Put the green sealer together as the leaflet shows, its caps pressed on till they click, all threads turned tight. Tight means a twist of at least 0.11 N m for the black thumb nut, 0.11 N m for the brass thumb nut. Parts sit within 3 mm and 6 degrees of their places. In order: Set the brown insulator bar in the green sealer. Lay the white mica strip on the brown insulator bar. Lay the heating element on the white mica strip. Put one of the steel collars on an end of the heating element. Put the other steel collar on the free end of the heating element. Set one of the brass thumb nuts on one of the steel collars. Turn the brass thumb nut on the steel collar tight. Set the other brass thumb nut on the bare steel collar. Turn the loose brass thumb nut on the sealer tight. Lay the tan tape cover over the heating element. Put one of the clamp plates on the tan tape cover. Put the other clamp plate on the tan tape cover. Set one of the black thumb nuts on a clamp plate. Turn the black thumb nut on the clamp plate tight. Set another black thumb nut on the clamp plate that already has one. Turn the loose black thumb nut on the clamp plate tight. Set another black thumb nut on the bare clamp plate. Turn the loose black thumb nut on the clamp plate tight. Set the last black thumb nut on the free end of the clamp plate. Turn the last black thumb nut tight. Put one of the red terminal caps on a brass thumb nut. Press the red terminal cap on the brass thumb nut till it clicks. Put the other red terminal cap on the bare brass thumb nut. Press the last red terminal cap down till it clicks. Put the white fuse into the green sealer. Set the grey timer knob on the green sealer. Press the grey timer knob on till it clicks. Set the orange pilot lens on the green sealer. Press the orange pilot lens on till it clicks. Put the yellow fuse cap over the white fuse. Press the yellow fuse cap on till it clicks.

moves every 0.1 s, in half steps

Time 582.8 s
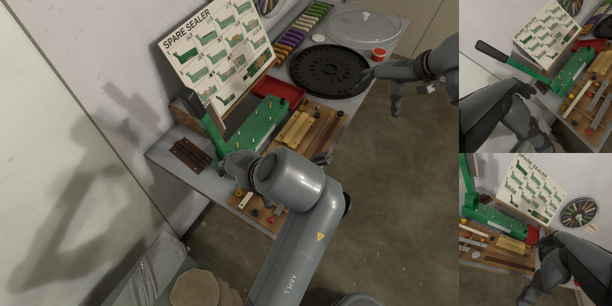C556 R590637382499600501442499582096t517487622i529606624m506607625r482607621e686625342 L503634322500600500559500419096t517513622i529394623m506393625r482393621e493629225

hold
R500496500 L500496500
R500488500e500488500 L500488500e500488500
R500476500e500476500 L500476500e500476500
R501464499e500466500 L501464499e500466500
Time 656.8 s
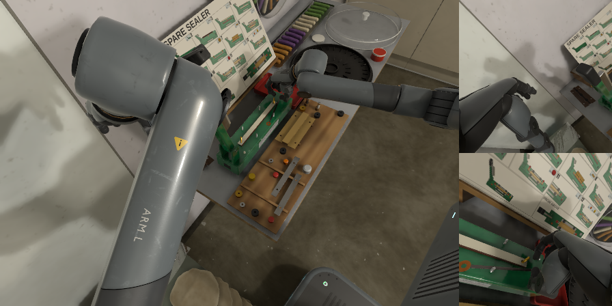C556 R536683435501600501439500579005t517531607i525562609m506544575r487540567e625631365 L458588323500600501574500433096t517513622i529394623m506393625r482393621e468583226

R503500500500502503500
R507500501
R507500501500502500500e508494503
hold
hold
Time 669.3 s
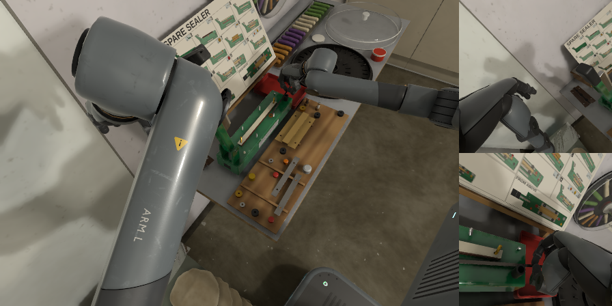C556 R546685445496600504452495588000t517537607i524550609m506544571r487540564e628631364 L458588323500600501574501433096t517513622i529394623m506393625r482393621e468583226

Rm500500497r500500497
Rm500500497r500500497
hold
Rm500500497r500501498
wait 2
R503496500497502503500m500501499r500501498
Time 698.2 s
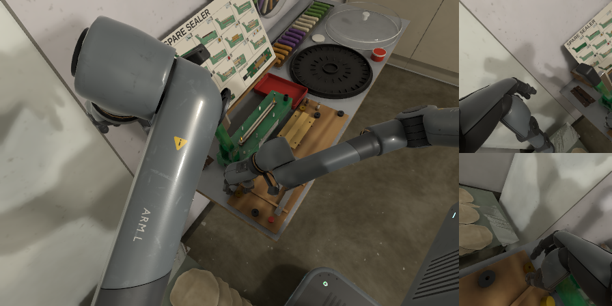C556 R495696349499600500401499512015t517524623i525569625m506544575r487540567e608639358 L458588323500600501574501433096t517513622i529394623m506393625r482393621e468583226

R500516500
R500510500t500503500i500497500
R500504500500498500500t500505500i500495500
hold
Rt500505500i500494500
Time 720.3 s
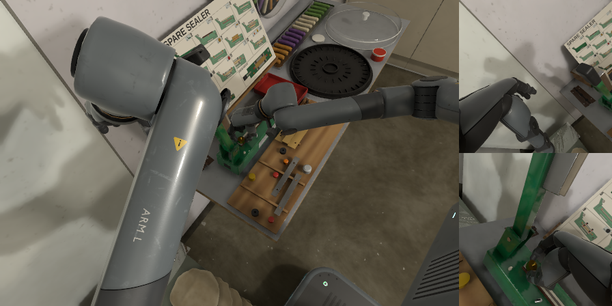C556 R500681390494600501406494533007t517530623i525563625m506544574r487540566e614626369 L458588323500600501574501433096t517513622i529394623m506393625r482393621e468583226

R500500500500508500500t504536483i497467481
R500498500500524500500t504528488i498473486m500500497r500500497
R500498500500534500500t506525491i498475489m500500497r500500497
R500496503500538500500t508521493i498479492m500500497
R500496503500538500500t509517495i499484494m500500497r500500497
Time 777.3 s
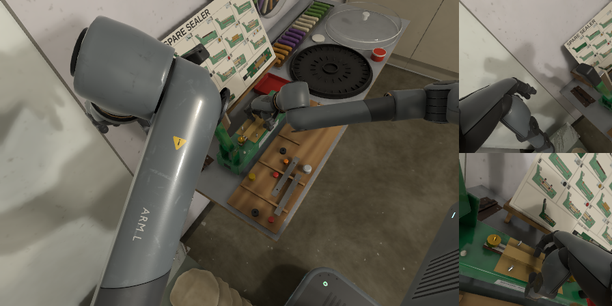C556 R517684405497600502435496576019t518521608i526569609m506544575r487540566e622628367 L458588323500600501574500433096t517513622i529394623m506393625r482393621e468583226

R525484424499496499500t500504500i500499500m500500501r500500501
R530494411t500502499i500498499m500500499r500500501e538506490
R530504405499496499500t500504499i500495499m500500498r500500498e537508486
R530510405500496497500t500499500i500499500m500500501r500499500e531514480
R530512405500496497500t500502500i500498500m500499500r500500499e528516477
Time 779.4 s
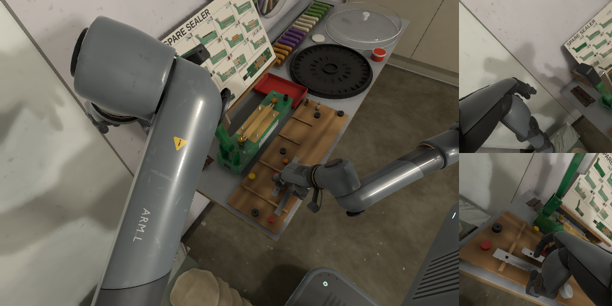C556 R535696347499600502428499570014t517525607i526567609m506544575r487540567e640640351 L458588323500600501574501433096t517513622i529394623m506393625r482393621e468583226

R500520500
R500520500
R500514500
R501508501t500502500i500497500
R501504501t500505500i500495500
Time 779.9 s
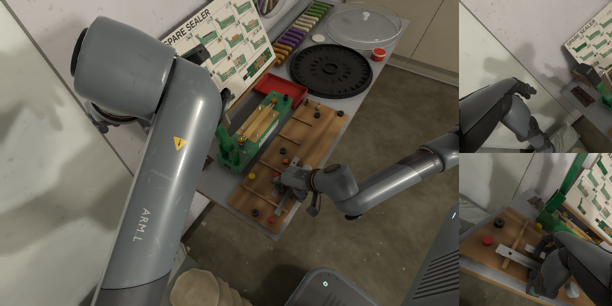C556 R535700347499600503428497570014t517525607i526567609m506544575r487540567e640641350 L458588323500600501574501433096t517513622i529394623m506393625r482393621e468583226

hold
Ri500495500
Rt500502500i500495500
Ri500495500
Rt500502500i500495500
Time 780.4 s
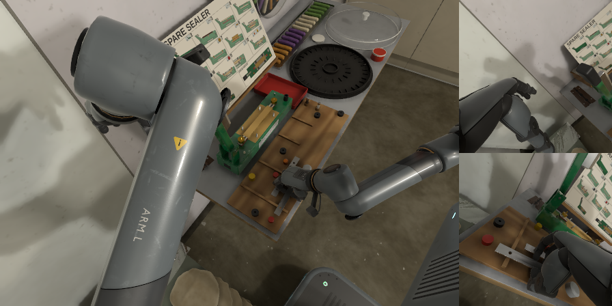C556 R535700347499600503428497570005t517530608i525560609m506544575r487540567e641641350 L458588323500600501574501433096t517513622i529394623m506393625r482393621e468583226

Rt500500499i500499499m500500499
Rt500502499i500498498m500500497r500500498
R500500500r500500497
R500492500t501504499i500496499m500500497
R500482500m500500497r500500497
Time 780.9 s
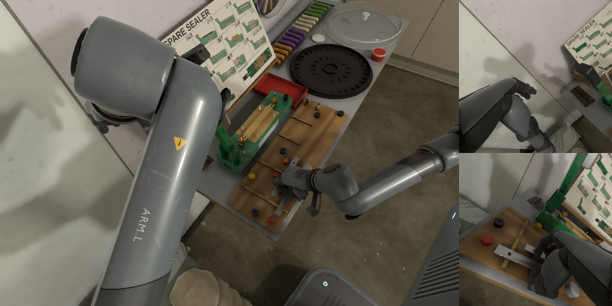C556 R535700347499600502428497570005t517530607i525558609m506544572r487540564e641641350 L458588323500600501574500433096t517513622i529394623m506393625r482393621e468583226

R500464500t501505499m500500497r500500497
R497448506t501506498i500495497m500500497e499488516
R489444528t501507498i500494497m500500497r500500497e493482527
R479448555499502499500t501507497i500493496m500500497e485480533
R472456576m500500497r500501497e480478534
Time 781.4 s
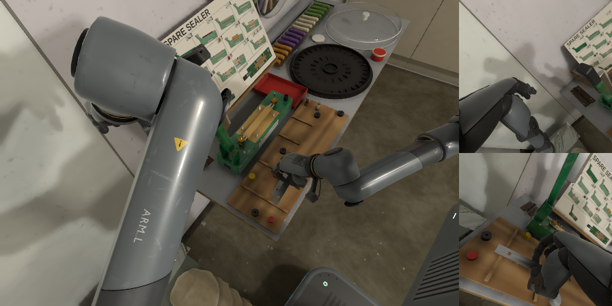C556 R532687354499600502429498570004t517530608i525558609m506544567r487540560e639637355 L458588323500600501574501433096t517513622i529394623m506393625r482393621e468583226

R468464583e477478534
R469472585500502500500m500500497r500501498e476478533
R469476585e473478530
R468478586500502500500
R468480589m500501499r500501499
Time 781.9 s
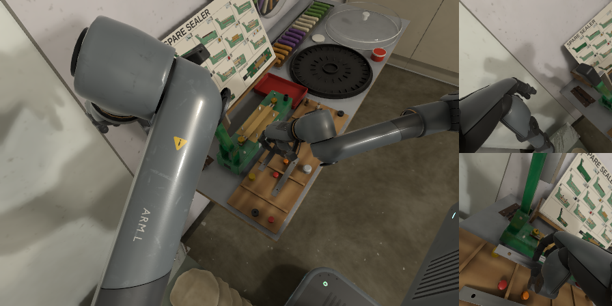C556 R524679377500600501430499571004t517530608i525558609m506544564r487541557e632631363 L458588323500600501574501433096t517513622i529394623m506393625r482393621e468583226

R468482589500502500500
R468486589500504500500
R466488588
R468492586500502500500
R469500585e455480517
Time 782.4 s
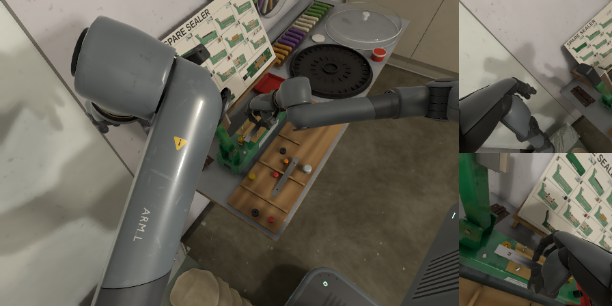C556 R515676402500600500432500573005t517530608i525558609m506545563r486542557e621627369 L458588323500600501574501433096t517513622i529394623m506393625r482393621e468583226

R472508576
R479518558503502500500
R487524538
R494518517
R499510504500500500500
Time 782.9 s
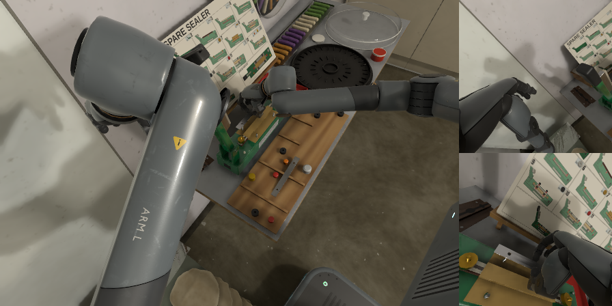C556 R510680416501600501432500574005t517530608i525558609m506545563r486542557e612625370 L458588323500600501574500433096t517513622i529394623m506393625r482393621e468583226

hold
hold
hold
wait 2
R503504500500500503500
R503508500
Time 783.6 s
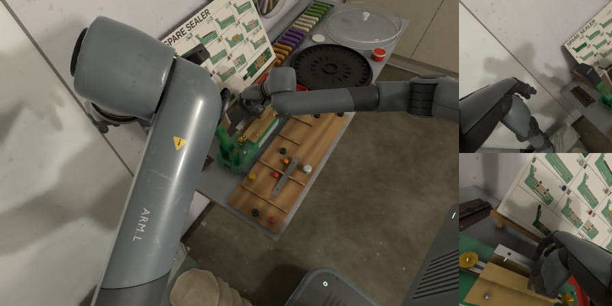C556 R510681416500600501432499574005t517530608i525558609m506545563r486542557e613625370 L458588323500600501574500433096t517513622i529394623m506393625r482393621e468583226

R501510499
R499512499
R500514500
R500512500
R501508499
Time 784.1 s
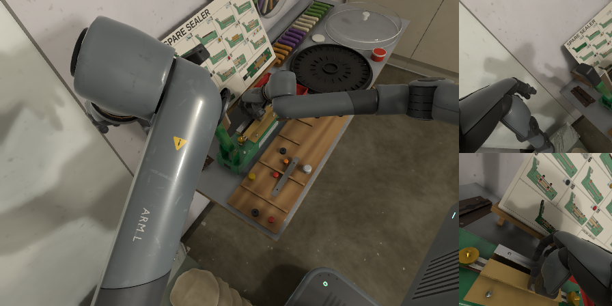C556 R510685416500600501432499574005t517530608i525558609m506545563r486542557e612627369 L458588323500600501574500433096t517513622i529394623m506393625r482393621e468583226

R501504499t501506498i500495498
R500502500t500502499i500498499
Rt500499500i500501500
Rt500498500
Rt500497500i500503500
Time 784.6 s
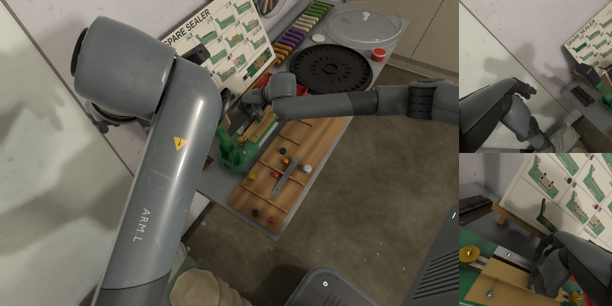C556 R510686416500600501432499574006t517530608i525559609m506545563r486542557e612627369 L458588323500600501574501433096t517513622i529394623m506393625r482393621e468583226

Rt500496500i500504500m500500501
Rt500494500i501508500m500499503r500499502
Ri501507500m500499507r500499505
Rt500497500m500498507r500498506
R501498499t500501500m500500507r500499506
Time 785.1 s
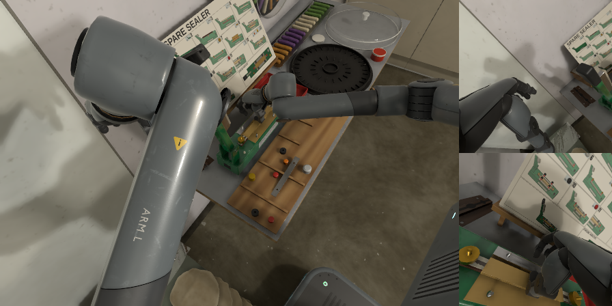C556 R510686416499600501432499574015t517523608i526567609m506543569r487541561e612627369 L458588323500600501574500433096t517513622i529394623m506393625r482393621e468583226

R506492492m500500505r500499505
R510484482
R521482462501500499500m500500502r500500502
R531486441503500497500
R539492421503500497500r500500501e552506493
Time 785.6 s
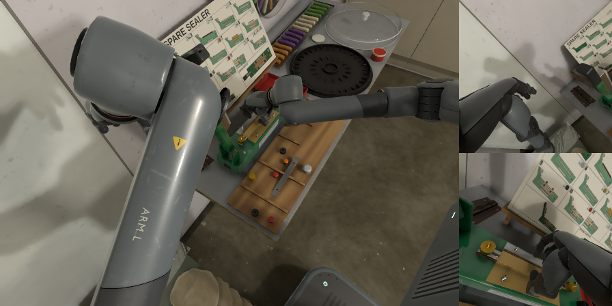C556 R514682408500600502432499574014t517525608i526568609m506543574r487540566e619628368 L458588323500600501574500433096t517513622i529394623m506393625r482393621e468583226

R544498411503498497500
R546504405504498496500
R546510405503500494500
R545516407501500496500
R545522407503500497500
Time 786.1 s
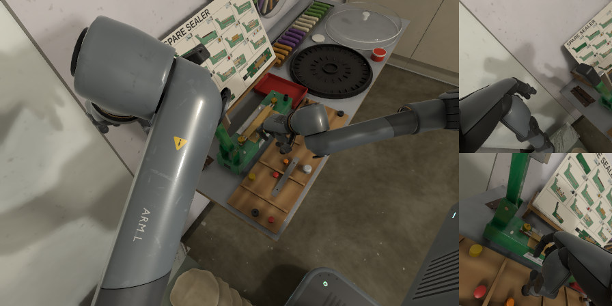C556 R527684382503600506432498573014t517525608i526568609m506543575r487540567e633632363 L458588323500600501574500433096t517513622i529394623m506393625r482393621e468583226

R544530414504498496500e532516476 L501500501
R539536424e525514477
R528540446503500497500e517514477
R515538465
R506526483
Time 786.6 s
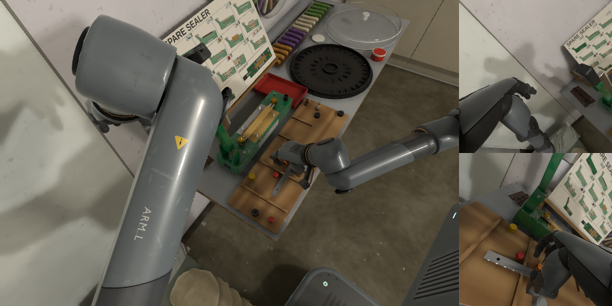C556 R535693365505599509431497573014t517525608i526568609m506543575r487540567e639636356 L458588323500600501574501433096t517513622i529394623m506393625r482393621e468583226

R503514494
R500506500
hold
hold
hold
hold
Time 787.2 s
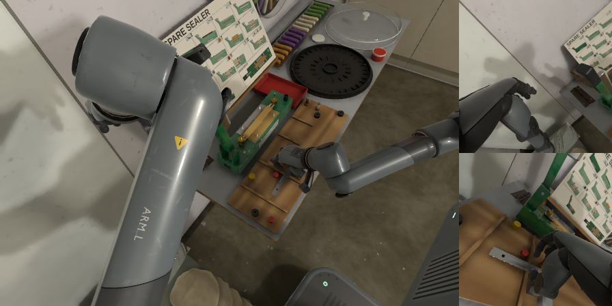C556 R536695364505599509431497573014t517525608i526568609m506543575r487540567e639637355 L458588323500600501574501433096t517513622i529394623m506393625r482393621e468583226

R500508500501500501500
R501514499503500503500
R501518499503502503500
R500518500
R500514500
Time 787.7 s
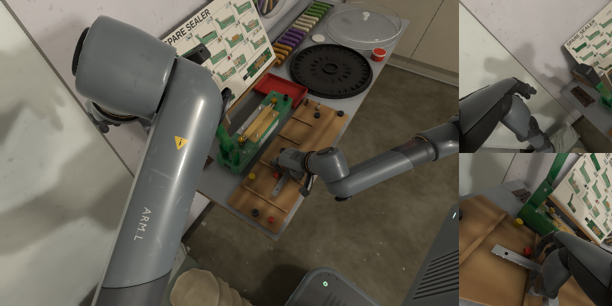C556 R536699364504599510432495573014t517525608i526568609m506543575r487540567e639638354 L458588323500600501574501433096t517513622i529394623m506393625r482393621e468583226

R500510500t500503500i500497500
Rt500505500i499494500
hold
Ri499494499
Ri499494499
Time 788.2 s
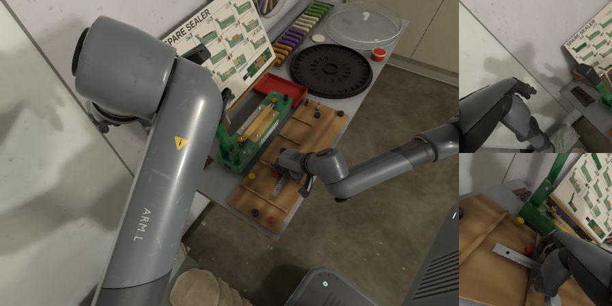C556 R536700364504599510432495573006t517530608i525561609m506543575r487540567e639638353 L458588323500600501574501433096t517513622i529394623m506393625r482393621e468583226

Rt500501500i500495500
Rt500502500i500495500
Rt500500499i500499499
Rt500502498i500497497m500500498r500500498
Rt501505497i500495496m500500497r500500497
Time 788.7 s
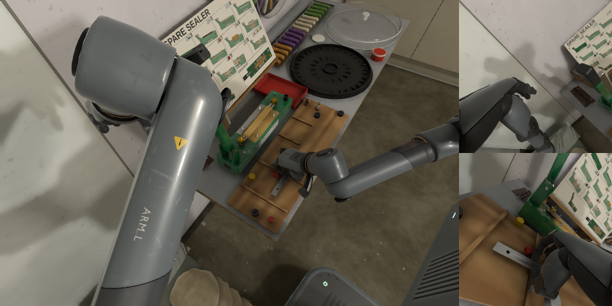C556 R536700364504599510432495573005t517530607i525558609m506543574r487540566e639638353 L458588323500600501574500433096t517513622i529394623m506393625r482393621e468583226

R500492500t501505498
R500480500t501506498i500493497m500500497r500500497
R500462500m500500497r500500497
R499450504m500500497
R489450534499500501500m500500497r500500497e497478525
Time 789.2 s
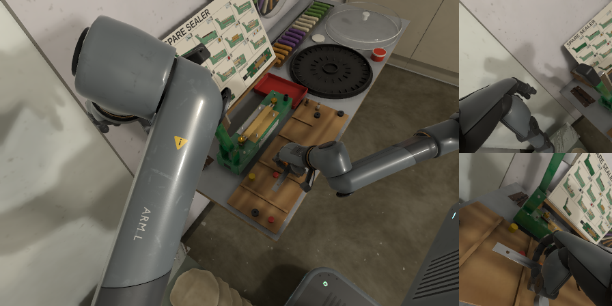C556 R535691365504599510432495573004t517530607i525558609m506544569r487540561e640637355 L458588323500600501574501433096t517513622i529394623m506393625r482393621e468583226

R477458568494500503500e490470535
R473466586493500501500m500500497r500500497e485472535
R473472592494500500500e480476531
R472476591494500503500m500500497r500501498e477476528
R472478591494500503500e475476528
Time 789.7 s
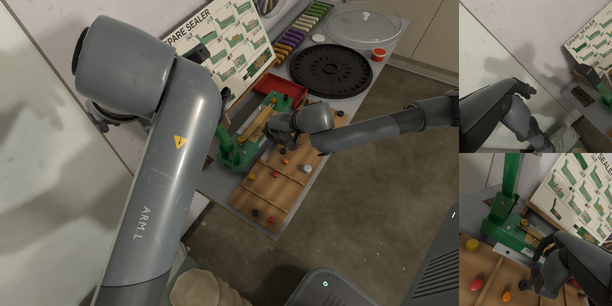C556 R528683389502600504432498573004t517530607i525558609m506544565r487541558e635630364 L458588324500600501574501433096t517513622i529394623m506393625r482393621e468583226

R473482586494500503500e472478526
R475484582m500501499r500501499
R480490568497502503500
R485494550
R492498528499500501500
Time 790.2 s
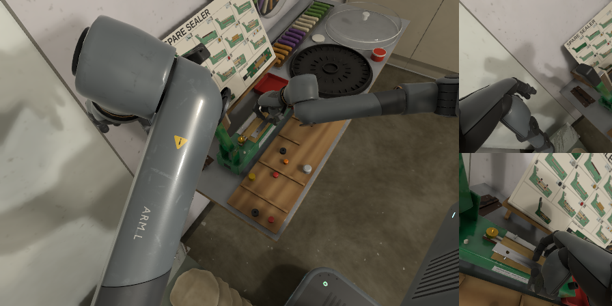C556 R522680407500600500433500574005t517530607i525558609m506545564r487542557e628625369 L458588324500600501574500433096t517513622i529394623m506393625r482393621e468583226

R497500511
R500502503
hold
hold
hold
hold
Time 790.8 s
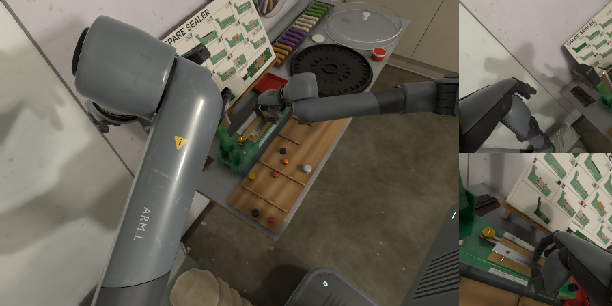C556 R522681408500600500432500574005t517530607i525558609m506545564r487542557e627625369 L458588323500600501574500433096t517513622i529394623m506393625r482393621e468583226

R500500497506500497500
R500502497508498494500
R499504499
R500506500
R500510500
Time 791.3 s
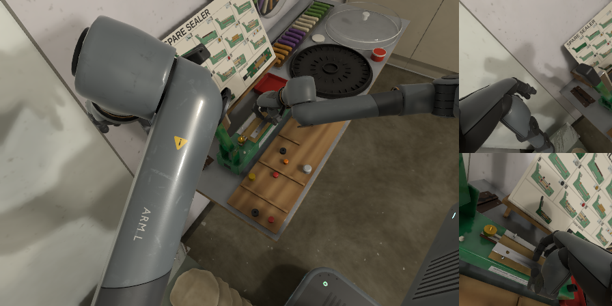C556 R522682408503600504432499573005t517530607i525558609m506545564r487542557e626626369 L458588323500600501574500433096t517513622i529394623m506393625r482393621e468583226

R500514500
R500514500
R501512499
R501508499
R500506500t501505498i500495497r500501500
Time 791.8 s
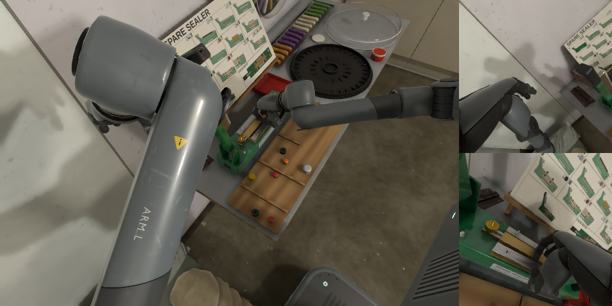C556 R522685408503600504432499573005t517530607i525558609m506545564r487542557e626627368 L458588323500600501574500433096t517513622i529394623m506393625r482393621e468583226

Rt500502499i500498499
Rt500499500i500501500r500499500
Rt500498500i500502500r500499500
Rt500497500i500503500
Rt500496500i500505500m500500501r500500501
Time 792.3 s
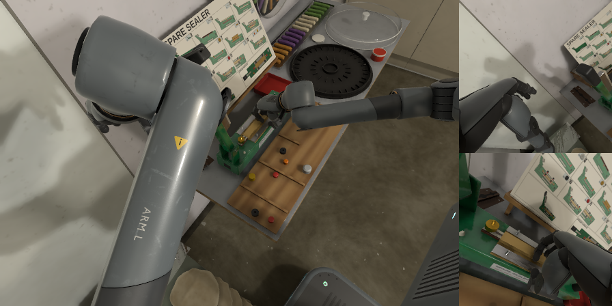C556 R522686408503600504432499573007t517528607i525559609m506545564r487541557e626627368 L458588323500600501574501433096t517513622i529394623m506393625r482393621e468583226

Rt500494500i501508500m500499504r500499504
Rt500497500m500499507r500499505
Rt500499500m500499507r500499506
R501500499t500502500m500500506r500500506
R511496494500496500500m500500504
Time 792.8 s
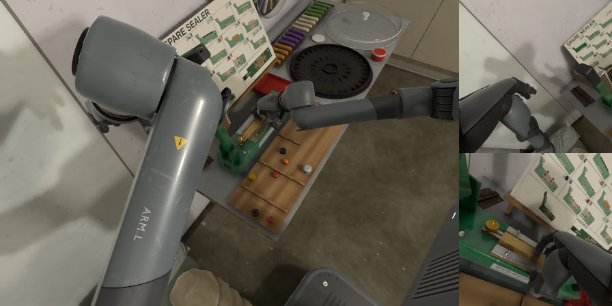C556 R522685408503600504432499573015t517524607i526567609m506543571r487540564e626627368 L458588323500600501574500433096t517513622i529394623m506393625r482393621e468583226

R525490489500490500500t500501500m500501503r500500503
R544486479500484500500
R565486469499478501500e576462503
R582486460497470500500m500500501
R592488456496464501500
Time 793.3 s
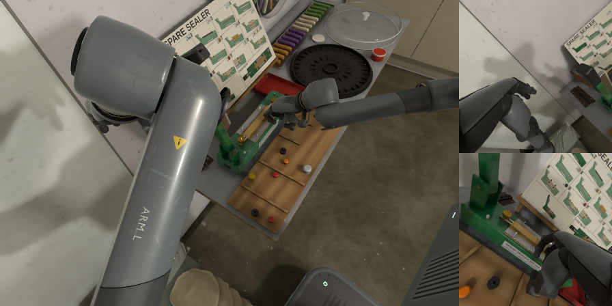C556 R536682401502600504420499560014t517525607i526567609m506544575r487540566e643619368 L458588323500600501574500433096t517513622i529394623m506393625r482393621e468583226

R597488453496464501500
R597488453497464500500
R592488453497464500500
R586490456497466500500 L499500499
R569494465497472500500
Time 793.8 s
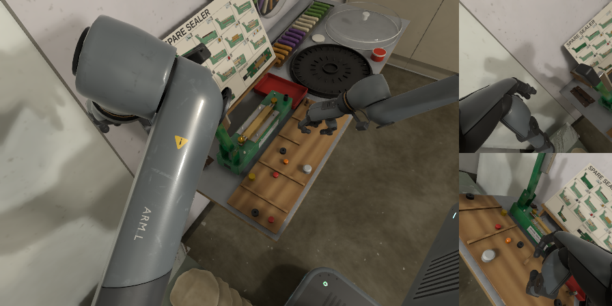C556 R561679388500600503404499529014t517525607i526567609m506544575r487540566e664593365 L458588323500600501574500433096t517513622i529394623m506393625r482393621e468583226

R551496474497480500500
R530498487497488500500
hold
hold
hold
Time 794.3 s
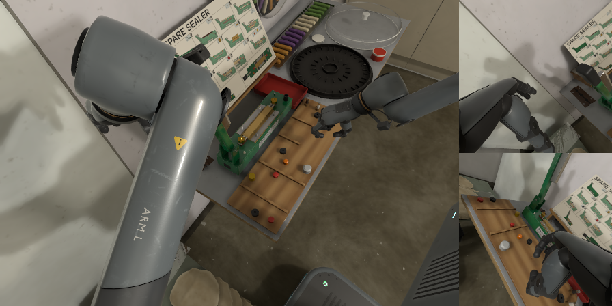C556 R568678385499600502402499519014t517525607i526567609m506544575r487540566e666582364 L458588323500600501574500433096t517513622i529394623m506393625r482393621e468583226

hold
Rt500498504i500504506
R501500499t499488512i501516514
Rt499473515i502529515
Rt500468511i503529509
Rt501475504i502522501
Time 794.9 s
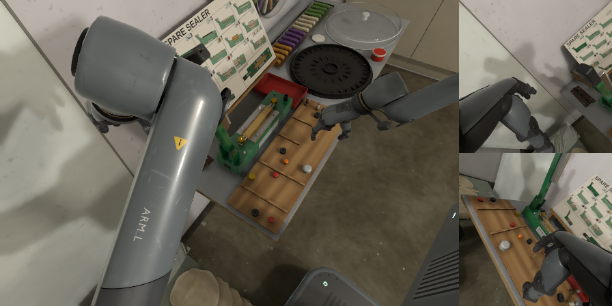C556 R568678385499600502402499519052t516501623i528595625m506544575r487540566e666582364 L458588323500600501574501433096t517513622i529394623m506393625r482393621e468583226

hold
Rt500494499
Rt500497499
Rt500503501i500498501
R500498500t500510502i499492501
Rt500514501i499489501
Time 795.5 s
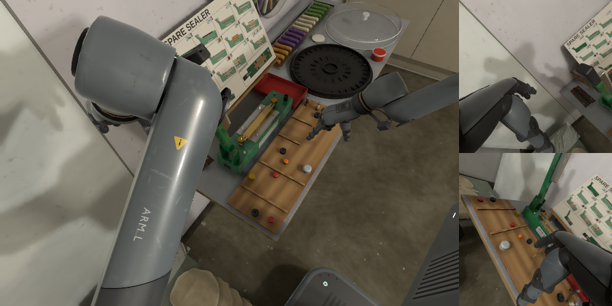C556 R568678385499600502402499519065t517491623i529602625m506544575r487540566e666582364 L458588323500600501574500433096t517513622i529394623m506393625r482393621e468583226

R500498500t500512500i499488500
Rt500510500i499489500
Rt500511500i499488500
Rt500514500i499488500
Rt500512500i499488500
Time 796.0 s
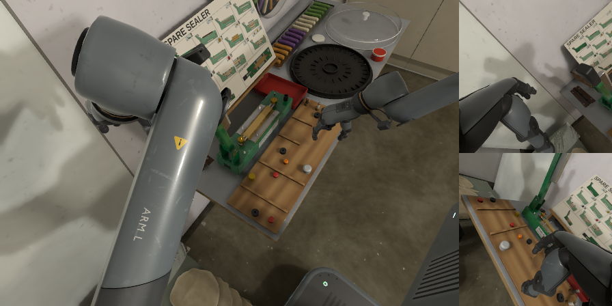C556 R568678385499600502402499519036t517510624i527583625m506544575r487540566e666582364 L458588323500600501574501433096t517513622i529394623m506393625r482393621e468583226

Rt500510500i499488500 B501499502
Rt500508500i499490500 B506500512
Rt500507500i500495500 B513500531
R494502500t500498500i500497500 L494502500 B520500550
R490502501t500503499i499493499m500500498r500500499 B522501560
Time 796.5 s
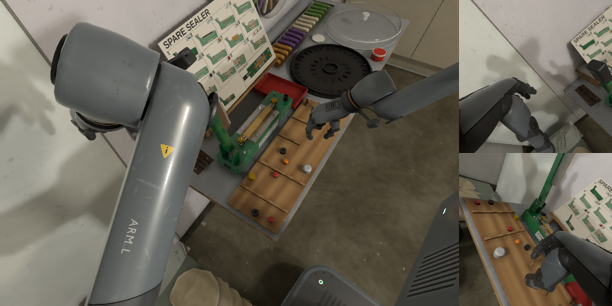C556 R557678386499600502401498514018t517522624i526570625m506544575r487540566e655582371 L451587318499600501578501437096t517513622i529394623m506393625r482393621e466583222

Rt500499500i500499500m500499500r500500501 L489506497 B520501558
Rt500505499i500497499m500500499r500500499 B513501544
Rt499502500i500502500m500500501r500500501 L507494496
Rt500502500
R513498501 L517492503
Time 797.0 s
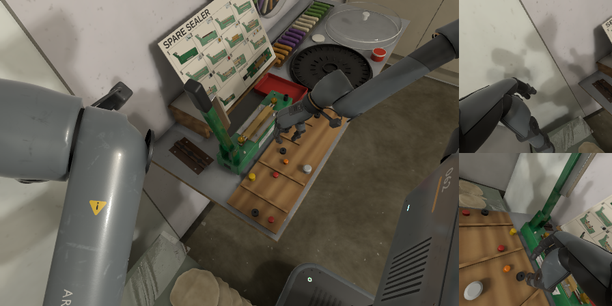C556 R536678384499600502400499501015t517524623i525567624m506544575r487540567e636582382 L438588304500600501585500447096t517513622i529394623m506393625r482393621e467583211

hold
hold
hold
L496502496
hold
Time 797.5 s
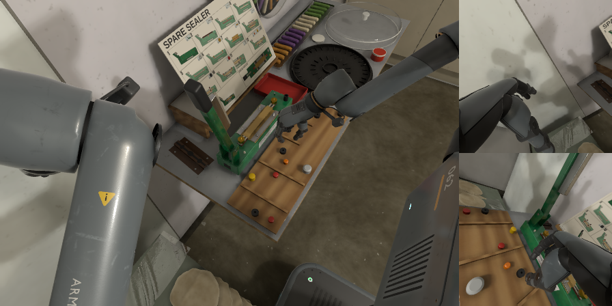C556 R537678385499600502400499502015t517524623i525568625m506544575r487540567e637582381 L439588306500600501585500447096t517513622i529394623m506393625r482393621e466583212

hold
R503500500
hold
R497500500e511516494
Re518532490
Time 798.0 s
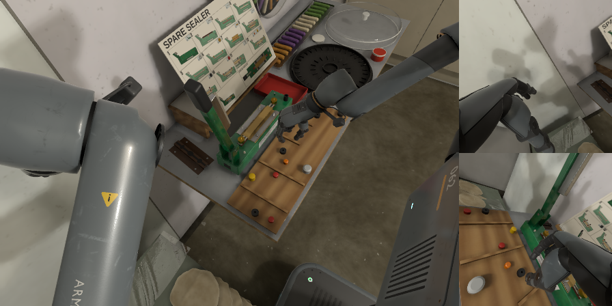C556 R537678385499600502400499502015t517524623i525568625m506544575r487540567e638583381 L439588306500600501585500447096t517513622i529394623m506393625r482393621e466583212

Re524542484
R500498500e524550482
R499500499e524554479
Re524562473
Re523572466
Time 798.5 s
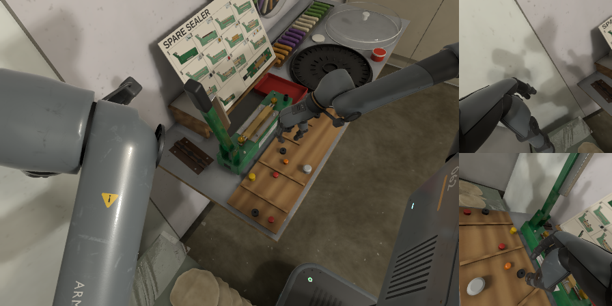C556 R537678385499600501400499502015t517524623i525568625m506544575r487540567e645597375 L440588305500600501585501447096t517513622i529394623m506393625r482393621e466583211

Re520578460
R500498500e514582455
R500498500500498500500e508584449
Re498586445 L501500501
R497500500e491586441
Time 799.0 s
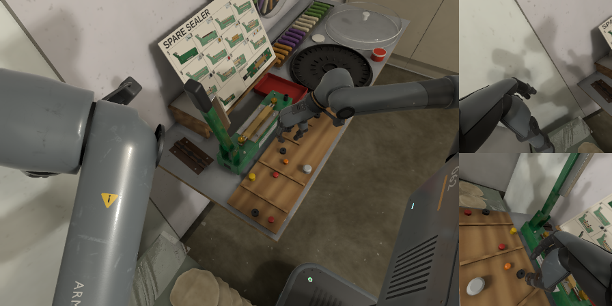C556 R538678385499600501400499502015t517524623i525568625m506544575r487540567e648619362 L440588306500600501585501447096t517513622i529394623m506393625r482393621e466583211

Re483584438
R496498499e477572443 L499500499
Re484544465
hold
hold
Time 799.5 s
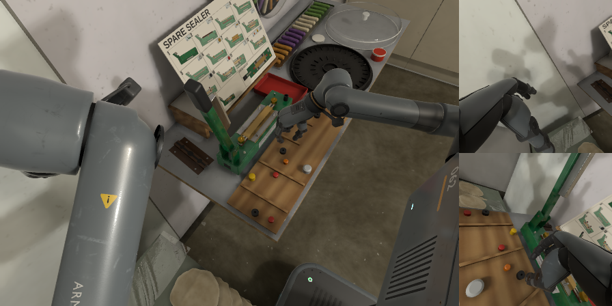C556 R537678385499600501400499502015t517524623i525568625m506544575r487540567e643634351 L440588305500600501585500447096t517513622i529394623m506393625r482393621e466583211

R500510503500496500500
R499524504500492500500
R496540507500488500500
R492550509500484500500
R493550510500484500500
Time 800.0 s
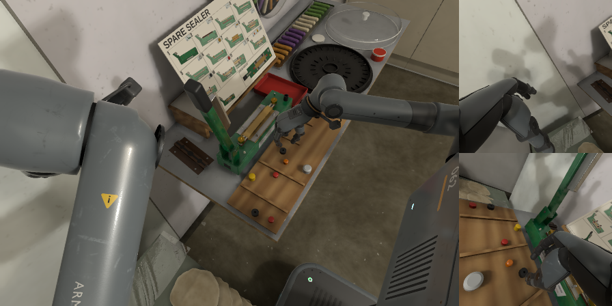C556 R537686387499600501400500493015t517524623i525568625m506544575r487540567e641634353 L440588305500600501585501447096t517513622i529394623m506393625r482393621e466583211

R494542508500486500500
R497526506501490499500
R499510501
R500504500
hold
